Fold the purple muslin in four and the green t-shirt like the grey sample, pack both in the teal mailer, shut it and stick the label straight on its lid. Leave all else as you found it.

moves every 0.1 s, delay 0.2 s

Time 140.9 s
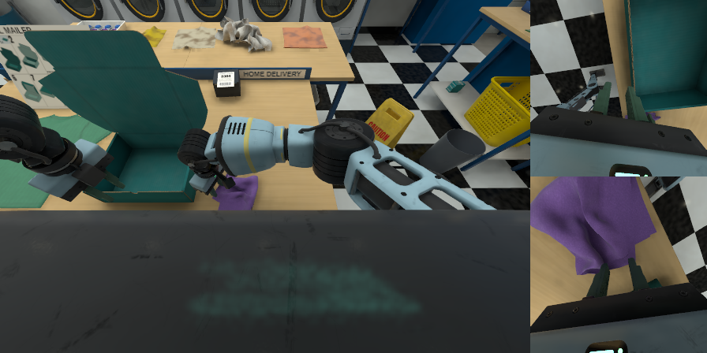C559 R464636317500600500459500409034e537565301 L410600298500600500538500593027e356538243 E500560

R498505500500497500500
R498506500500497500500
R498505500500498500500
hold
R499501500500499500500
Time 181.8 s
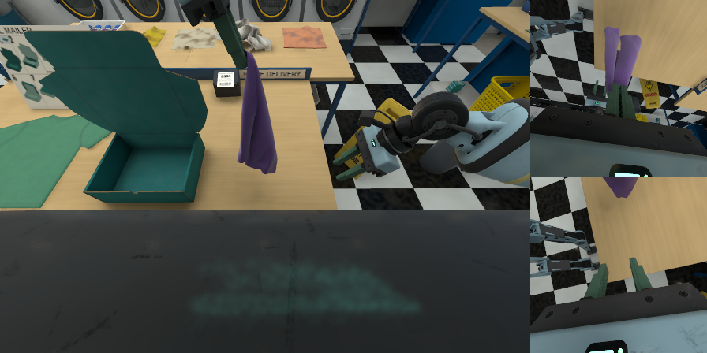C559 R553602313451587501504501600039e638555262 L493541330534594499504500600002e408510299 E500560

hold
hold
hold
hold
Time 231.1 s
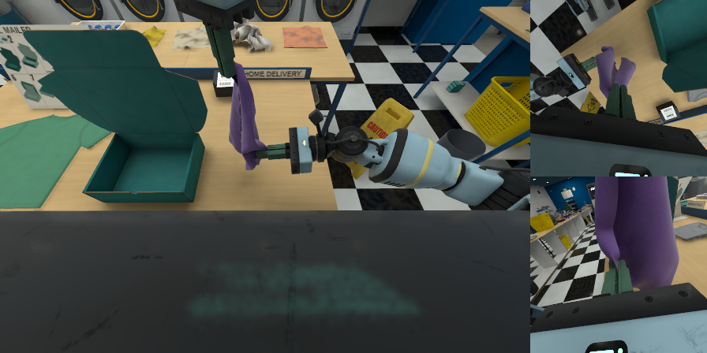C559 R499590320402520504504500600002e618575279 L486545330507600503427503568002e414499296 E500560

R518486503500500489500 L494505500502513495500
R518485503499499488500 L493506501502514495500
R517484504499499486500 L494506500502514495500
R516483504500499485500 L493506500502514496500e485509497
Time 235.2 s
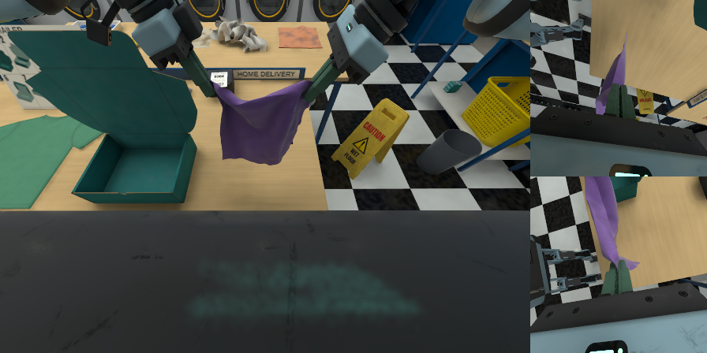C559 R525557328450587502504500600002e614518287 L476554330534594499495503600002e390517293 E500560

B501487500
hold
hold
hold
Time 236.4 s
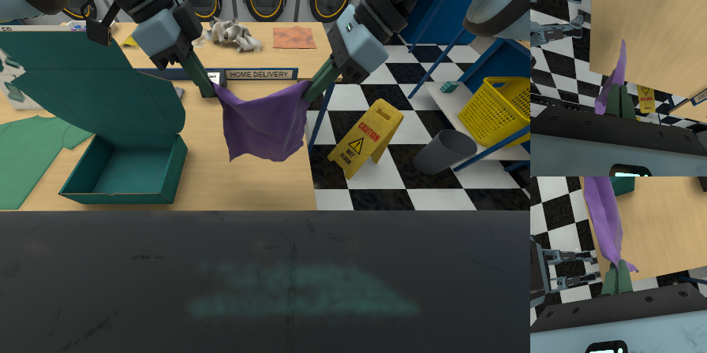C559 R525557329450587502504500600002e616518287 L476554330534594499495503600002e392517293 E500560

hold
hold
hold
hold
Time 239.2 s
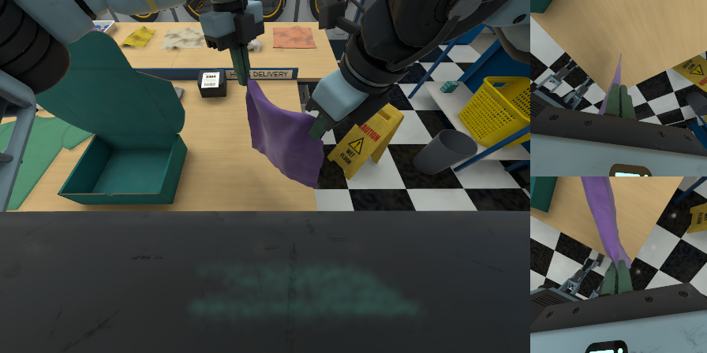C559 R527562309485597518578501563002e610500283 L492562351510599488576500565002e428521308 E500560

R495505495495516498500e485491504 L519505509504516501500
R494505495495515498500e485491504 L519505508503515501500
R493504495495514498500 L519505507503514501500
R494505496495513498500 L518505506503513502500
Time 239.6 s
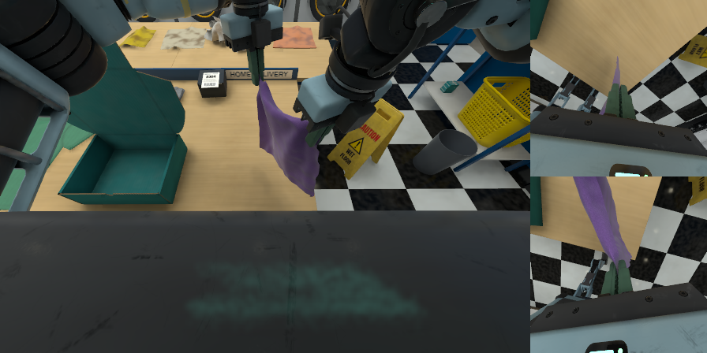C559 R525565306492599512592503539002e603496285 L501565356506599491591498542002e442522309 E500560

R494505497496513499500 L518505506503513501500
R493504497497512499500 L518503505503512501500
R493504497497511499500 L516503504503511501500
R494504498497509499500 L515503504503510501500
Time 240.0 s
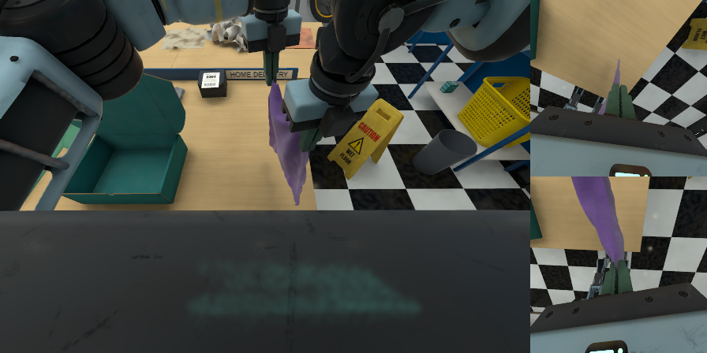C559 R522567305496600508598502520002e598495287 L509567358502600495597499524002e453523308 E500560

R494503498497509499500 L514503504502509500500
R495503499497508499500 L513503503502508500500
R495503499497507499500 L511502502502507501500
R495503499498507499500 L511502501501507501500
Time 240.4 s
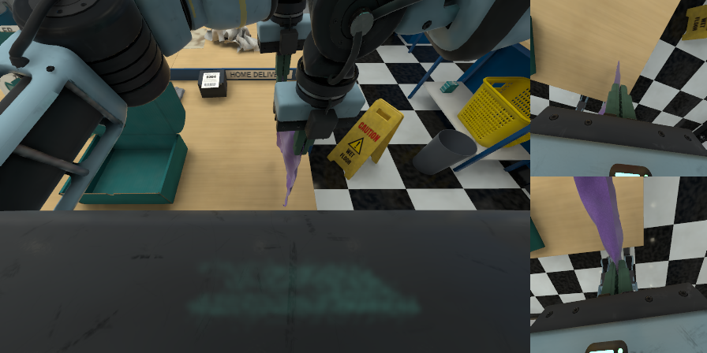C559 R520568304498600503600502507002e594494289 L515569360501600498599499511002e461524306 E500560

R496502500498506499500 L510502501501506501500
R496502500498505499500 L509502501502506500500
R498501499499503500500 L506501501
L502500501500501500500
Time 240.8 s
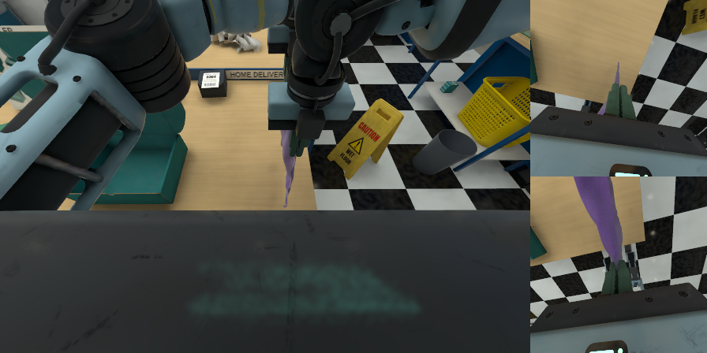C559 R518570304500600500600500498002e590494291 L519570360500600500600500501002e467525305 E500560

R500500500
hold
hold
hold
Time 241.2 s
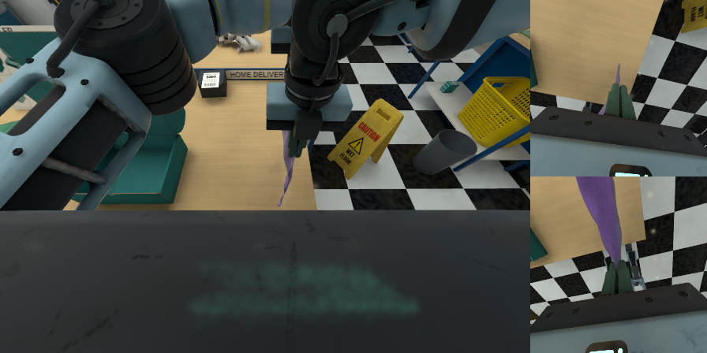C559 R518570304500600500600500497002e590494291 L520570360500600500600500500002e468525304 E500560

hold
hold
hold
hold
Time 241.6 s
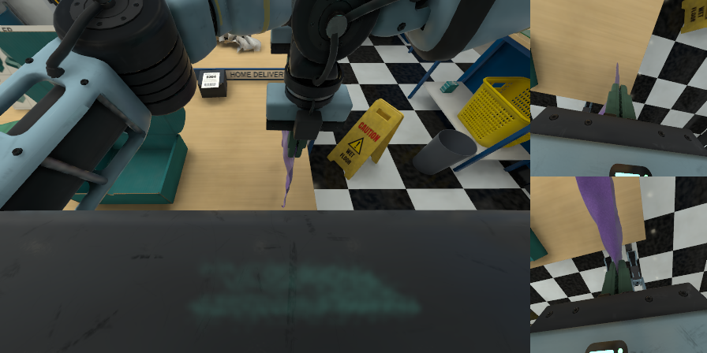C559 R518570304500600500600500497002e590494291 L520570360500600500600500500002e468525304 E500560

hold
hold
hold
hold
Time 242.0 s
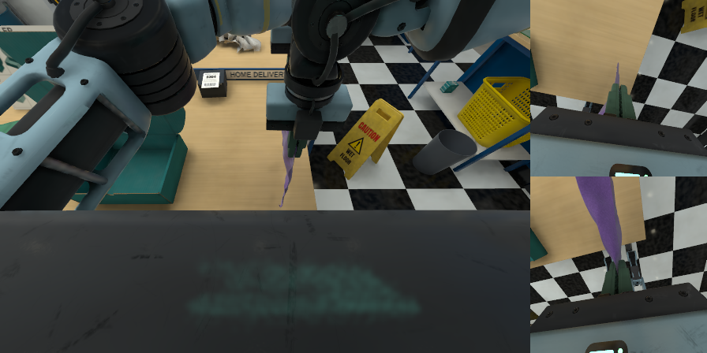C559 R518570304500600500600500497002e590494291 L520570360500600500600500500002e468525304 E500560

hold
hold
hold
hold
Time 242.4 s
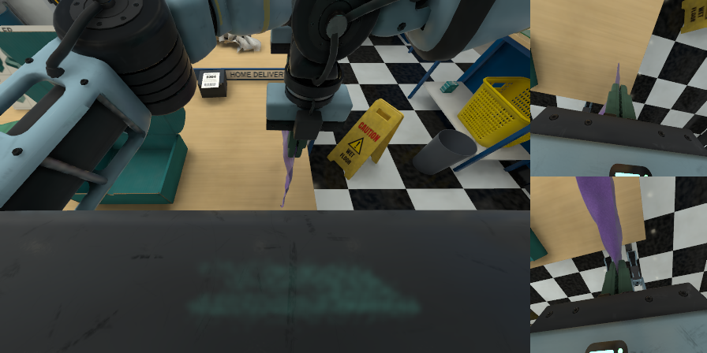C559 R518570304500600500600500497002e590494291 L520570360500600500600500500002e468525304 E500560

hold
hold
R500501500 L500502500
R500503500 L500504501
R500505499 L499504501
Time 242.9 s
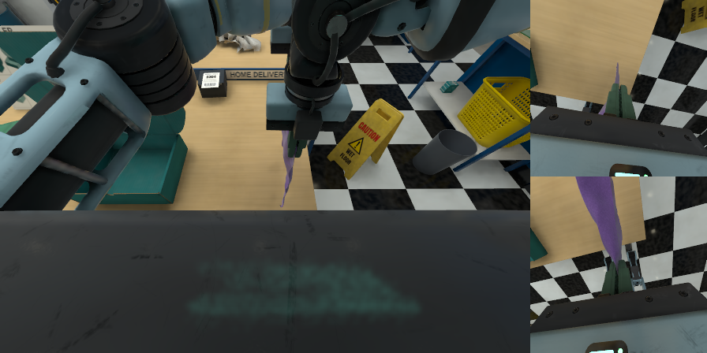C559 R518570304500600500600500497002e590494291 L520570360500600500600500500002e468525304 E500560

R499505499 L499504501
R499505500 L499505501
R499505500 L499505500
R499505499 L499505500
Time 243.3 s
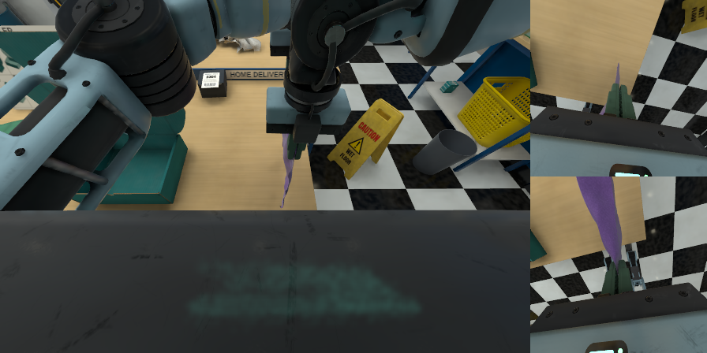C559 R517571304500600500600500497002e590495291 L519571361500600500600500500002e468526304 E500560

R498506499 L498506501
R498507500500501499500e494500502 L498506501
R497507500e493498501 L497506501
R496506500500500500500 L497507500
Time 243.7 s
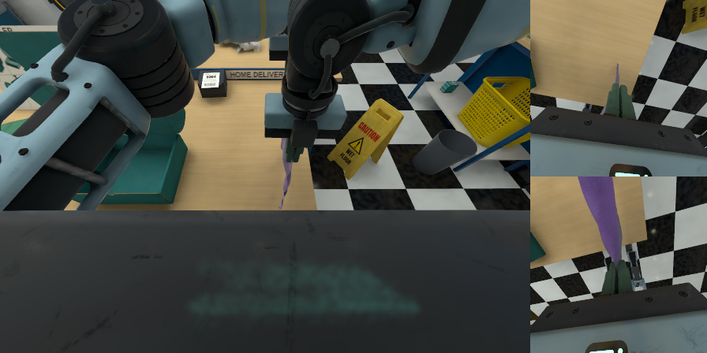C559 R517574304500600500600500497002e589496292 L519574361500600500600500500002e467527305 E500560

R496507499 L496507500
R496508500 L495507501
R494508500 L494508501
R490508500 L491509500
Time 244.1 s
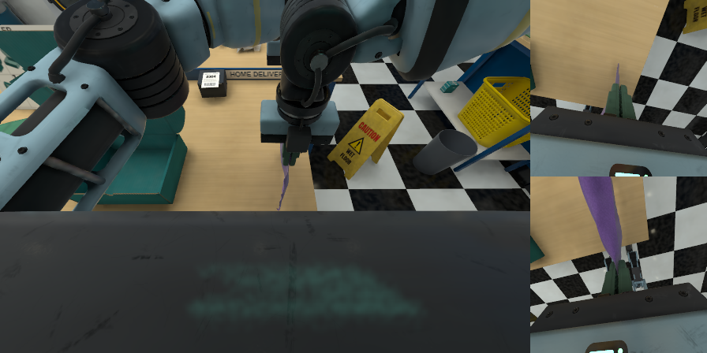C559 R515577303500600500600500496002e586496293 L517576361500600500600500500002e463529306 E500560

R488509500 L487509500
R485509500 L484509501
R483509500 L483509501
R481509500 L482510500
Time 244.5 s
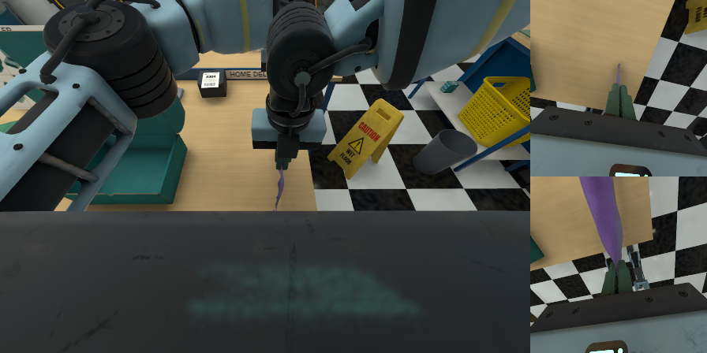C559 R512580303500600500600500496002e582497295 L514580361500600500600500500002e458530308 E500560

R480510500 L481510500
R481510500 L481510501e481501502
R482511500 L481511501
R483511500 L483511500
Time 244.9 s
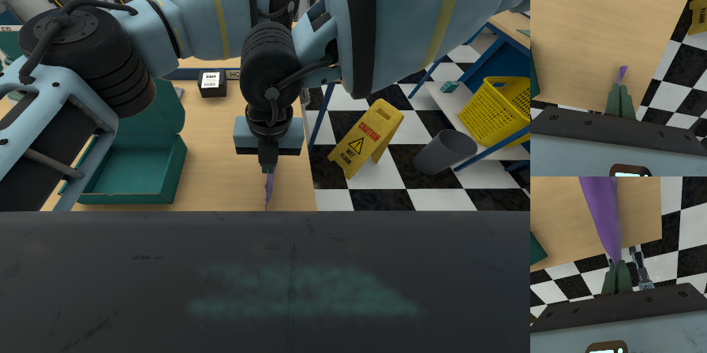C559 R504584303500600500600500496002e574499298 L506584361500600500600500500002e449531310 E500560

R484512500 L484512500
R485511501 L485511501
R486511500 L486511500
R486512500 L486512500
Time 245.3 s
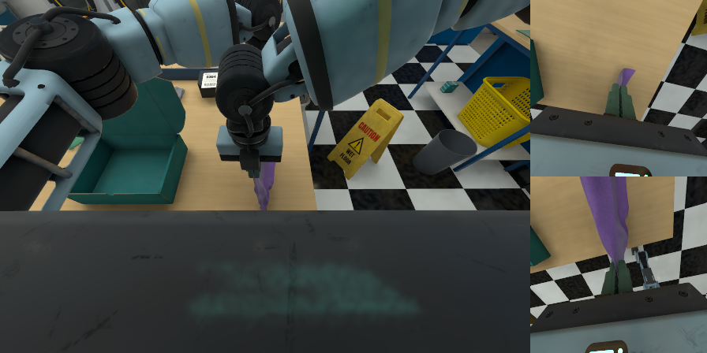C559 R496589304501600500600499496002e565502300 L498589362500600500600500500002e441533311 E500560

R487512500 L487512500
R487511501 L487511501
R488511500 L487511500
R489511500 L488511500
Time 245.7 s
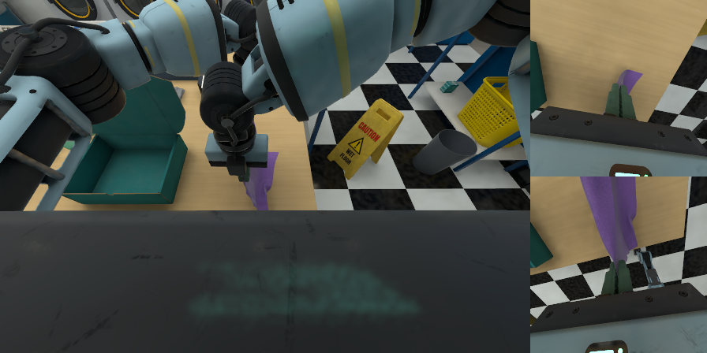C559 R490594304500600500600500496002e559506302 L492594362500600500600500500002e435536311 E500560

R489510500 L490510500
R490510500 L491509500
R491509500 L491509500
R491508500 L491509501
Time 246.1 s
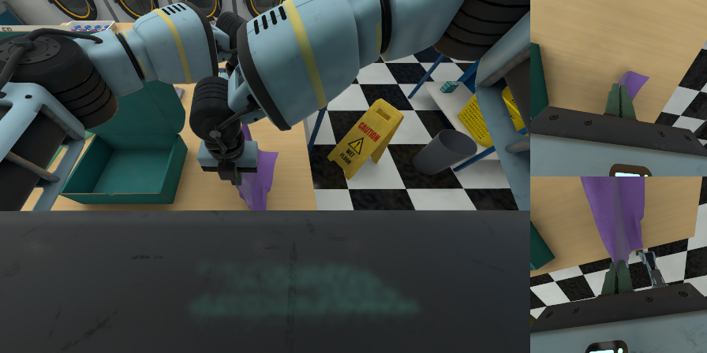C559 R485600304500600500600500496002e552510303 L487599362500600500600500500002e430538311 E500560

R492508500 L492508501
R493508500 L493508500
R494507500 L494507500
R494507500 L494507500
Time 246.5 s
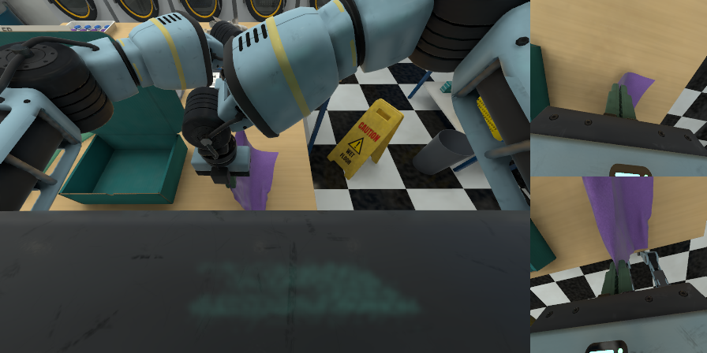C559 R481603304501600500600499496002e549512303 L483603363500600500600500500002e428540310 E500560

R495506500 L494506500
R495505500 L495506500
R495505500 L496505500
R495505500 L496505500
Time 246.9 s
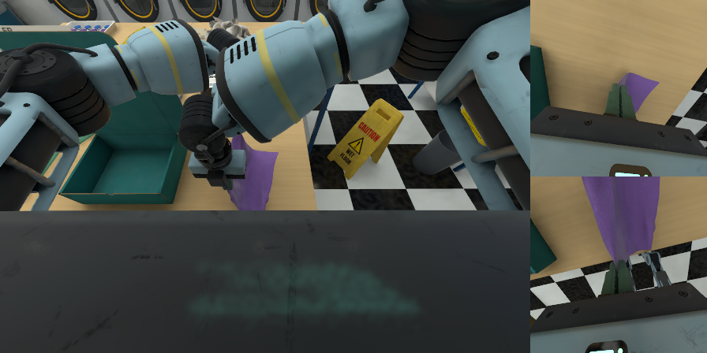C559 R479606305501600500600499496002e546515303 L481606363500600500600500500002e426541310 E500560

R496505501 L496505500
L497503500
hold
hold
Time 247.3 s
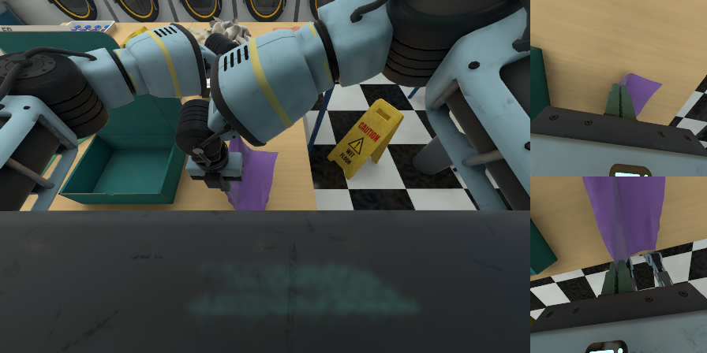C559 R477608305501600500600499496002e544517303 L479608363500600500600500500002e424542310 E500560

hold
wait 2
R498502499 L500501500500501501500
R496504499500501500500
R495505500500502500500 L500500500500501500500
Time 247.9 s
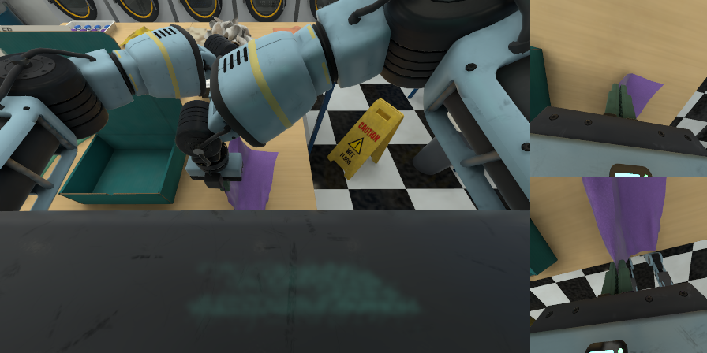C559 R477608305500600500600500496002e544517303 L478608363500600500600500500002e424542310 E500560

R496505500 L500500500500502500500
R496505500500501500500 L500501499500502500500
R496505500500502500500 L501501499500502500500
R496505499 L500501500500502500500
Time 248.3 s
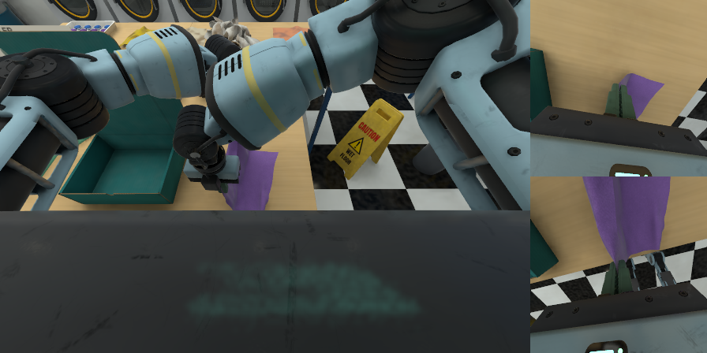C559 R475611304500600500600500494002e542518303 L479608363499600500600501498002e424542310 E500560

R496505499500502501500 L501501500500502500500
R496506500500502501500 L501501499500502500500
R496506500500502500500 L501501499500502500500
R496506499500502500500 L501502500500502500500
